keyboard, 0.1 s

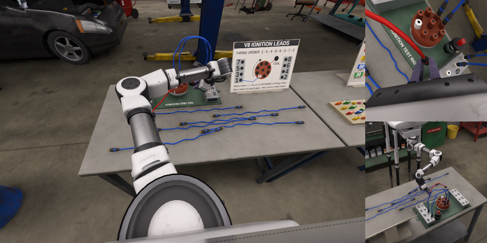R 76 465 620, -39 76 52, 27 -44 85, 15. Base. Head -6 52. Camera 611, 0 79 62, 100 0 0

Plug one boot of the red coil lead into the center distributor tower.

> a15 r6 w18 e3 j5 x15
